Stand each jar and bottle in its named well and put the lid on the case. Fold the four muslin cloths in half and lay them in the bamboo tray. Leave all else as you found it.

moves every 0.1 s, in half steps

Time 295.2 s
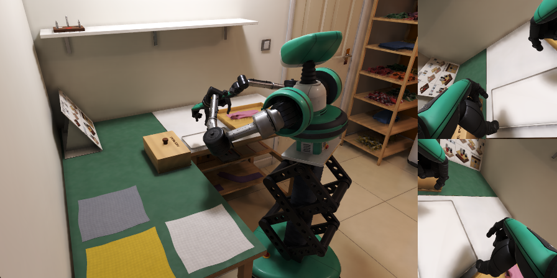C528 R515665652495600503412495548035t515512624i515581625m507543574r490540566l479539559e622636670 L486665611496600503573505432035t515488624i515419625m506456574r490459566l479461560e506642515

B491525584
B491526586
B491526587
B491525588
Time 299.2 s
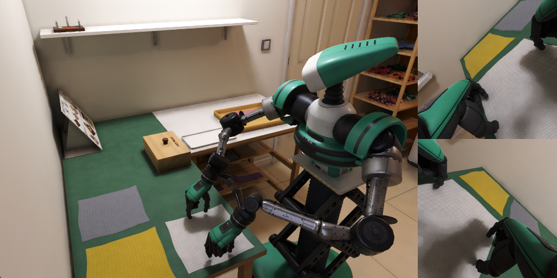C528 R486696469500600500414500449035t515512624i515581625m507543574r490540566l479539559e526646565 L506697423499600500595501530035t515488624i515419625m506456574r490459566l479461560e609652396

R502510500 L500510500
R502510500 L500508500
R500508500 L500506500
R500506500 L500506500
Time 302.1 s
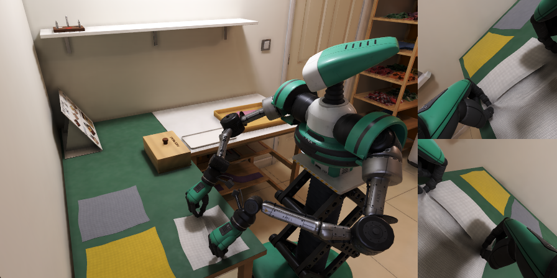C528 R486698469500600500414499449000t516535623i518548623m507545563r490541556l478541551e526647565 L506699423499600500595501530000t516460622i517446624m506455563r490458557l478459551e609652396

Rt501509498i501495499r499502499 Lt500494499i501507498r500499499
Rt500503499i499499500 Lt500495499i501505499r500499499
Rt500497502i498512503m499499511r500498510l501497509 Lt500496499
Rt500496502i498514502 Lt500497499i500504499
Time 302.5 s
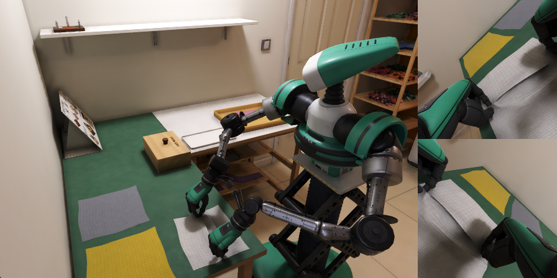C528 R486698469500600500414500449000t515538624i517551624m506543569r490540561l479539556e526647565 L507699423499600500595501530000t516460623i517446624m506455563r490457556l478458551e610652396

Ri498515502 Lt500499500i500502500m500500501r500500501l500500501
Ri498513502 Lt499500500i500501500m500500502r500500502l501501502
Rt500495501 Li500499500m500501504r500501503l501501503
Lm500501504r500501503l501501503
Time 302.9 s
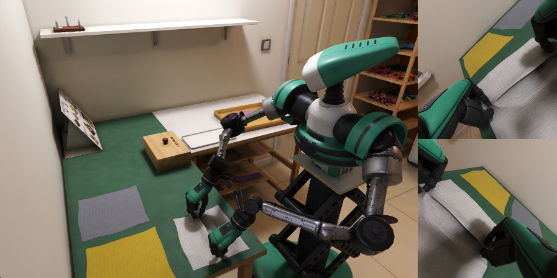C528 R486698469500600500414500449000t515537624i516560625m506544574r490540566l479539560e526647565 L506699423499600500595501530000t515461623i517446624m506456566r490458558l479459553e609652396

Rt501495501i499505501 Lt500500501m500501504r500501503l500501503
Rt501495501i499504501 Lm500500503r500501503
Lt500501501i500499501m500500503r500501503l500501502
Rt500495501i499503501 Lm500500503l501500502
Lr500500502
Lt499500500i500501500l500500501
Ri499502501 Lt500494498i501506498
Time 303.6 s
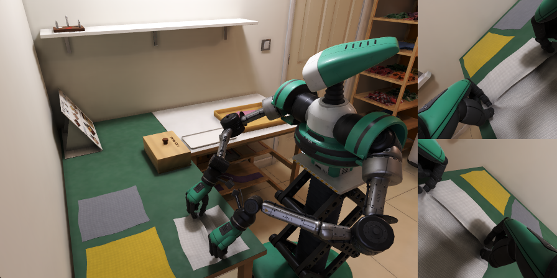C528 R486698469500600500414500449002t515534624i516560626m506544574r490540566l479539560e526647565 L506698423499600500595501530000t516461624i517446625m506457572r490459564l478461557e609652396

Lt501488496i502511496m500500498r500499498l500500498
Lt501484494i502515494m500500497r500500497
Li502515494m500500497r500500497l501499498
R500506502t500498501i499502500 L500502500m500500497r500500497l501499498
L500500498m500500497l501499498
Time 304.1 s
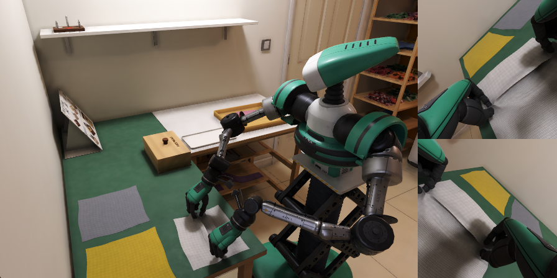C528 R486698469499600500414499449003t515534625i516560626m506544574r490540566l479539560e526647565 L507698423499600500595501530000t516460624i516447625m506456568r490459560l479460555e609652396

Ri499501500 L500496498i503515494m500500497r500499497l500500498
Rt500499501 L500492500m500500497l500500498
L498490500t501483494m500500497r500499498l500500498
L498492500m500499498r499499498l500499498
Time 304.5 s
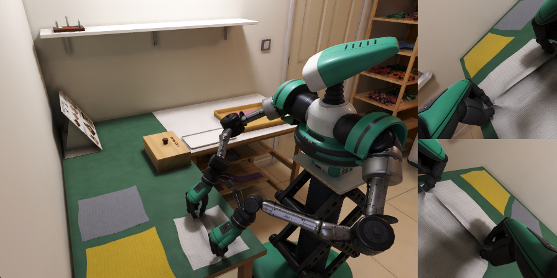C528 R486698469500600500414500449002t515534625i516560626m506544574r490540566l479539560e526647565 L507697423499600500595501530000t517461624i519447625m507456564r490458557l479459552e609652396

Rt500499500i500500501 Li501515493
Lt500483493m500499499r500499499
Ri500499500 Li500516493
hold
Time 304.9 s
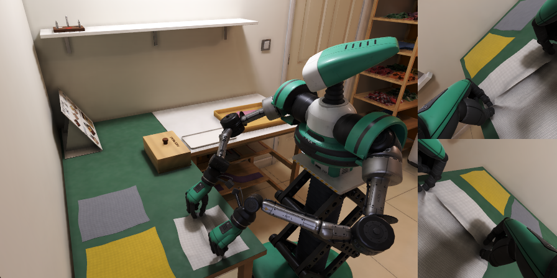C528 R486698469500600500414500449002t515534625i516559626m506544574r490540566l479539560e526647565 L507697423499600500595501530000t515460624i516447625m507455563r490457556l478458551e609652396

Rt500500499
R500500500500500500500
Rt500500499i500500499
Rt500501500
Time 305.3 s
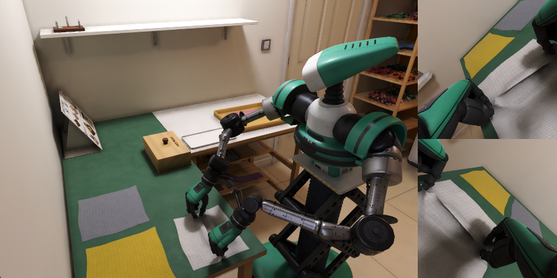C528 R486698469500600500414500449002t515534624i516558626m506544574r490540566l479539560e526647565 L506697423499600500595501530000t515461624i516447625m507455563r490457556l478458551e609652396

hold
hold
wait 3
R500494500
R500486500
